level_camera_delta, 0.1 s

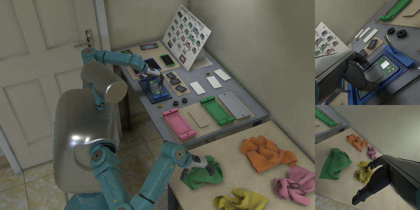R 134 1125 795, 0 100 0, 97 0 23, 96, tips 15 -12 123, 21 106 124, 4 106 125. L -45 1278 1565, 0 100 0, -92 0 -39, 64, tips 15 -8 124, 21 -86 125, 4 -87 125. Base. Camera 1318, -2 68 73, 100 2 0

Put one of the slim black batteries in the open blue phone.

L500493500500500500503t500502500i500499500m500499500
